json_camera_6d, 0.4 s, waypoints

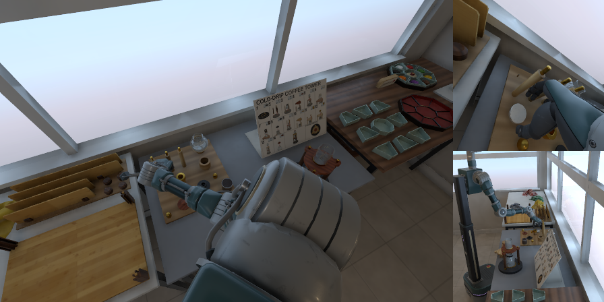R -281 115 894, 1 60 80, -11 -79 60, 65, tips 15 6 124, 24 86 125, 6 87 125, -10 40 66, -22 39 60. Base. Head -61 53. Camera 844, 0 -60 -80
{"arm": {"position": [-0.281, 0.115, 0.894], "rotation": [-0.994, 0.089, -0.060, -0.107, -0.792, 0.601], "gripper": 0.065, "thumb": [0.015, 0.006, 0.124], "index": [0.024, 0.086, 0.125], "middle": [0.006, 0.087, 0.125], "ring": [-0.010, 0.040, 0.066], "little": [-0.022, 0.039, 0.060]}, "base": [0.000, 0.000, 0.000], "head": [-1.070, 0.921]}

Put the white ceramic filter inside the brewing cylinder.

{"arm": {"position": [-0.279, 0.115, 0.894], "rotation": [-0.994, 0.089, -0.060, -0.107, -0.792, 0.601], "gripper": 0.066, "thumb": [0.015, 0.006, 0.124], "index": [0.024, 0.086, 0.125], "middle": [0.006, 0.087, 0.125], "ring": [-0.010, 0.039, 0.065], "little": [-0.021, 0.039, 0.059]}, "base": [0.000, 0.000, 0.000], "head": [-1.069, 0.921]}
